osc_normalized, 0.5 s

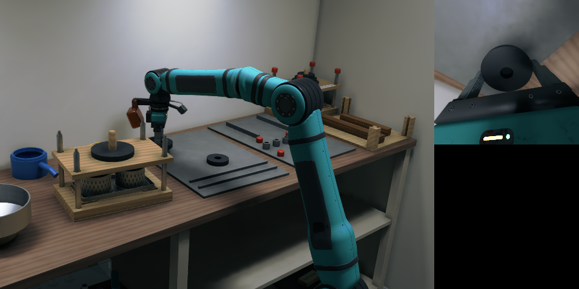R 750 342 49, 0 0 -100, -92 39 0, 99. Base. Camera -971 903 749, 85 -39 -36, -40 -92 6

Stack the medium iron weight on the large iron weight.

[-0.325, 0.493, 0.479, 0.000, 0.000, 0.000, -0.62, 0.000, 0.000, 0.000]
